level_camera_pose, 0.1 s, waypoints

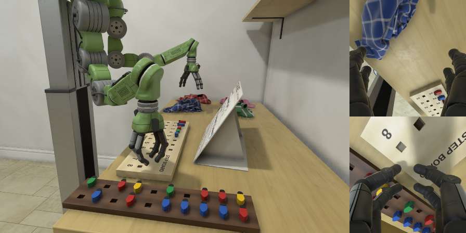R -75 304 618, 0 100 1, 83 -1 56, 19, tips 19 -17 146, 18 17 147, -18 18 147, -18 -18 146. L 107 190 1432, 0 100 0, 73 0 -68, 126, tips 18 74 147, 18 -74 147, -18 -74 147, -18 74 147. Base. Camera 379, 0 27 96, 100 -1 0
R481576405500600501583499556019t500500500i500500500m500500500r500500500 L527548608500600500573500432126t500500500i500500500m500500500r500500500 B500500500

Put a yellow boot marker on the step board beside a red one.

R478578392500600500598500518019t500501500m500501500r500499500
